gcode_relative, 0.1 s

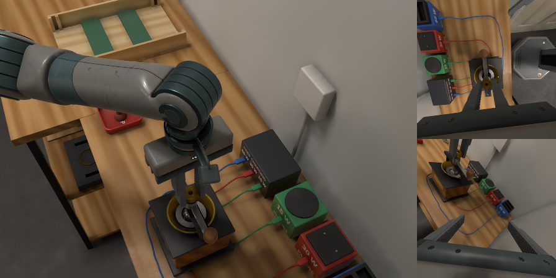R 579 -232 164, 71 31 -63, 65 -64 42, 128. L 614 21 189, 0 0 -100, -99 -13 0, 27. Camera 503 -313 831, 23 55 -80, 93 -36 2

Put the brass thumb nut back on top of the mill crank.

T2 G91 G1 X0.3 Y0.0 Z-0.3 A0.0 B0.0 C-7.7 S0.3
